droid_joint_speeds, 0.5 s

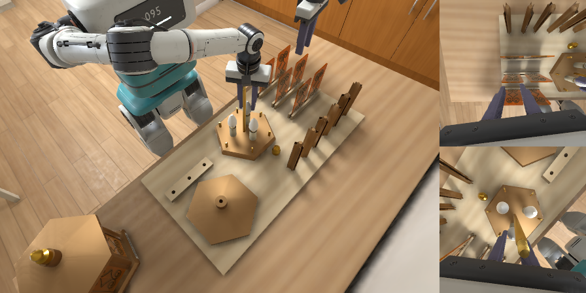R joints 107 -15 -113 79 -67 68 143, 371 137 124, 0 0 -100, -84 -54 0, 31. L joints 109 82 -100 113 96 -98 -138, 373 405 211, 0 0 -100, 18 -98 0, 40. Torso joints 366. Base. Camera 763 -265 781, -43 29 -85, 66 75 -8

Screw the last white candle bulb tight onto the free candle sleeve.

[0.05, -0.03, -0.06, -0.01, 0.08, -0.06, 0.65, 0.64, 0.00, 0.00, 0.00, 0.00, 0.00, 0.00, 0.00, 0.69, 0.000, 0.000, 0.000, 0.000]
